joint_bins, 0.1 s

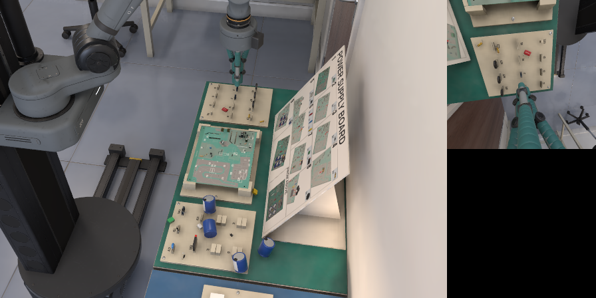R joints -37 11 30 100 -15 58 64, 525 261 860, 1 1 -100, -80 -59 -1, 2. Torso joints 670. Base. Camera 655 -861 1775, -10 67 -73, 99 15 0

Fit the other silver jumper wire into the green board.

133 127 125 131 128 127 113 0 128 128 128 128
